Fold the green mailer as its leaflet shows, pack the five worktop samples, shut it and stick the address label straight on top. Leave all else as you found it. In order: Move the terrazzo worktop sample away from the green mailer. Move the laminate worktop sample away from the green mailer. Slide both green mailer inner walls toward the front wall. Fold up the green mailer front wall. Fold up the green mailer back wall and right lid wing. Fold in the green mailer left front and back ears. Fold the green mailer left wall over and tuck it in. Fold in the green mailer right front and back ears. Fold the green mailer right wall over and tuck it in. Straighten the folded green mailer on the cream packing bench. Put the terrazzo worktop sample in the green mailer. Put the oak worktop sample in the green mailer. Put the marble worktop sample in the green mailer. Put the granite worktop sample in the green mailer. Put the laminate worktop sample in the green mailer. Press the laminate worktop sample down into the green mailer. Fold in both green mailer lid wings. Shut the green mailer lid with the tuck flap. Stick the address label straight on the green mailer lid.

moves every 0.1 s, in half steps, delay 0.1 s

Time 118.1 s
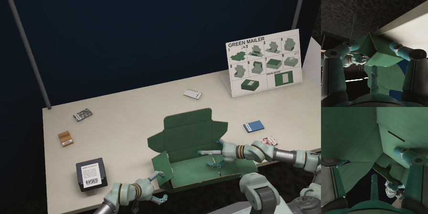C545 R536837510412537529475517405097t500443646i549528647m451528647e654812468 L483832463555564553417549526080t500548647i542476646m458476646e416791371

hold
hold
L504496500
Rt500502501
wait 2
L523500508499502502500e504498529
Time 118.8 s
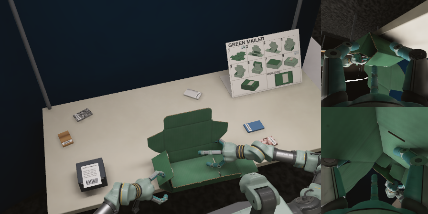C545 R537837510412537530475517405097t500443647i549528647m451528647e654813468 L483832463555564553417549526080t500548647i542476646m458476646e416790371

Rt500503500i517501498 L543502516e508500548
L561504525496504505500
L564504528493504506500
L548504534494502508500
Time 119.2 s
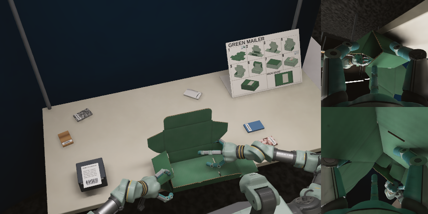C545 R537837510412537529475517405096t500444647i549528647m451528647e654813468 L492833467555567551417548527081t500548647i542476646m458476646e418791381

L528502540494498508500
L511502543496496509500
L509502542495494511500
Rt500501499 L515500534494494513500
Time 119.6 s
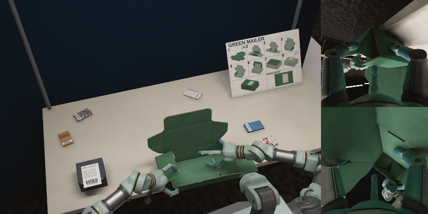C545 R537837510412537529475517405096t500444647i549528647m451528647e654813468 L495834475549572549413544524082t500549647i543476646m458476646e421790391

L524500525493492514500
L533500515494492517500t500499500i498500501
L534498512497492516500
L525498508498494513500i497500501
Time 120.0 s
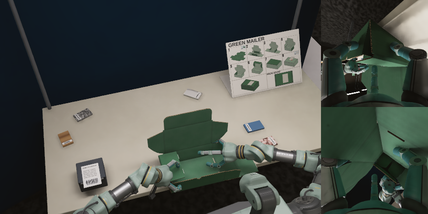C545 R537837510412537529476517405096t500445646i549528647m451528647e654812468 L499835477541577548409537519082t500549647i544475647m458476646e424788400

Ri518502497 L514498504499496506500i496500500
Rt500500501
Li496500500
hold
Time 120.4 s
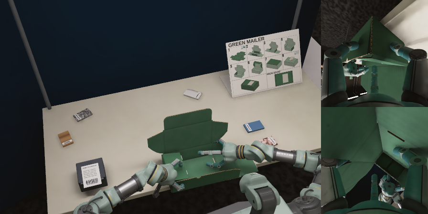C545 R537837510412537529476517405097t500444647i549528647m451528647e654812468 L501835478538579549408534517082t500549647i543476647m458476646e426787403

Lt500498500i496501500
Ri518502496 L504500497498498504500t500499500i499500500m504502500
L503502493497492512500i500499500
L506502487492486521500t500501500m504502500e515472534
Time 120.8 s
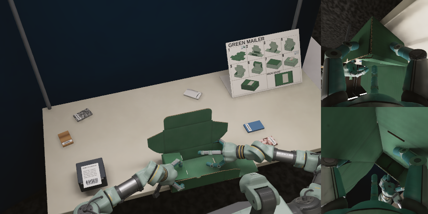C545 R536837510412537529475517405097t500443647i549528647m451528647e654813468 L501835478534581548406531514080t500549647i543475647m461478646e426787404

L505504485491484524500m504502500e525462545
L505506489486486524500t500493499i493505499m507504499
L502510496479494521500t500481497i478513495m520512495
L500512500471500519500t500470493i466520488m531518487
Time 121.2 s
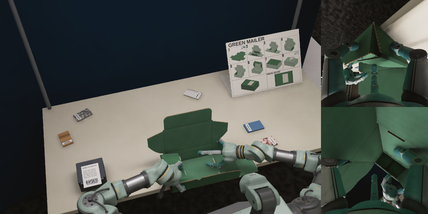C545 R537837510412537529475517405097t500443647i549528647m451528647e654813468 L501836476520587544402520506068t500545646i538478646m468482645e431780412

L500514504465506517500t500472492i467520486m529517486
Rt500502500 L502514505466508515500t500479494i475516490m517510493
L503516508465508514500t500485497i485515495m496499505
L503518508467506513500t500490499i493514498m484491510
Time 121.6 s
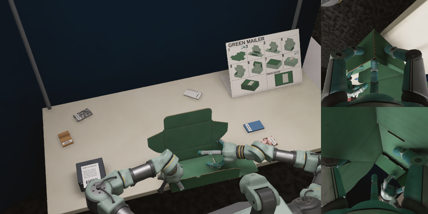C545 R537837510412537530475517405097t500443647i549528647m451528647e654813468 L501839476512596525401511506035t500534644i525480644m492495637e437775420

L503522508473504511500t500494500i499513500m481490510
Ri517503497 L503524508480504510500t500497500i500509500m487493505
L502522505484504510500t500499500i500501500m495498501
L501518503488502507500t500499500i499495501m499501499
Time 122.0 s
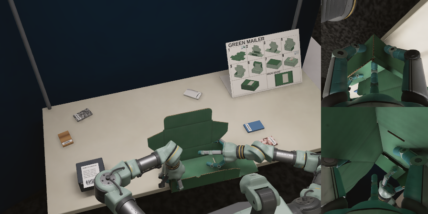C545 R537837510412537529475517405097t500444647i549528647m451528647e654813468 L501842476505599510400505507049t500534645i530488645m474485646e444772426

Rt500502500 Lt500500501i499494501m499502499
L502506501497502501500t500501501i500494501m499501500
Li500497501m498499501
Li500499500
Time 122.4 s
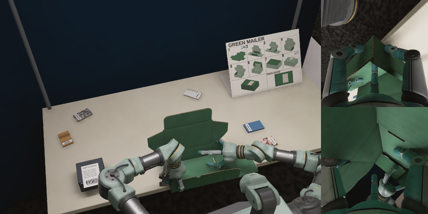C545 R537837510412537529475517405096t500444647i549528647m451528647e654813468 L501843476503600507400503507053t500536647i532482646m473485646e445772428

hold
Lt500500499m499499500
Li499499500
L498500499t500498500i497501500m503502499
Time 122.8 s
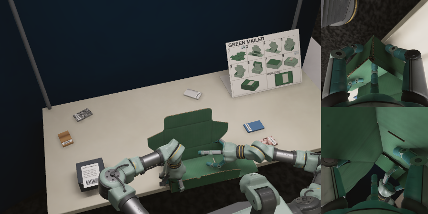C545 R537837510412537530475517405096t500444647i549528647m451528647e654813468 L501844476503600507400503508056t500538646i532481646m472484646e445772428

L495500497497498501500t500488498i486507496m514508495
Ri518502498 L489502495495496502500t500478493i473514489m526515487
Rt500501500 L486502491494494504500t500472489i466519482m530518482
L485502490494494504500i470520483m519512489
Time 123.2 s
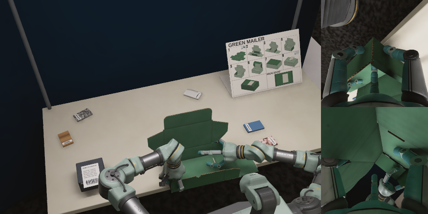C545 R537837510412537530475517405096t500444646i548528647m451528647e655813468 L499844475502600504400502506028t500529644i522483644m492495637e445772428

Ri518503497 L484500492495494502500t500474488i472523482m508505498
L485500495495494502500t500475489i477521484m499500505
Rt500503500i519504496 L485500495495492502500i479520486m499500505
L486500496494494504500t500479490i480519486m502503501
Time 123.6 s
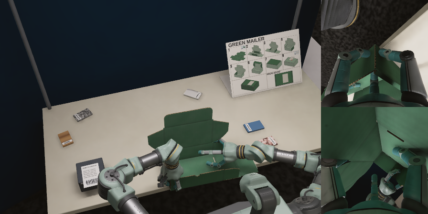C545 R537837511412536530475518405097t500442646i548527648m451528647e655813468 L497845474501600501400500502009t500517642i513491641m498497638e445772428

L488500497t500480490i479518485m507507496
Rt500503501 Lt500481490m509510493
Rt500503501i519505496 L496500498500498500500
L496500498
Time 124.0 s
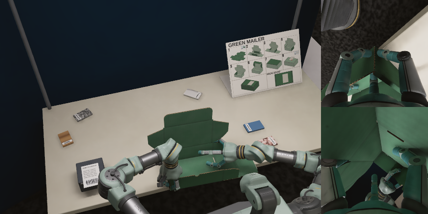C545 R537837511412536530475518405096t500443647i548527648m451528647e655813468 L496845474499600499400499500007t500515642i512492642m497495640e445772428

Rt500504500i519505495
Ri520505495
Lt501481488i479517484m508512492
Rt500503501
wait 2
L496504498i480516485m507512493
L496508498
L496510498
Ri520505495 L496514498m506512494
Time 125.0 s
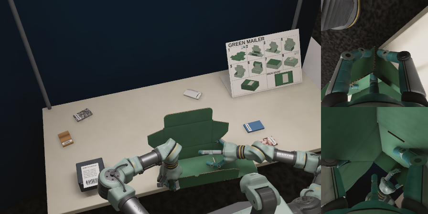C545 R537837511412536530475518405096t500444647i548528647m451528647e655814468 L496845473500600499400500500007t500515642i512493642m497495640e445772428

Rt500502500 L496516498
L496518498t501480488m505513494
Ri520505496 L496522498
L496524498t500483491i478513484m515512485
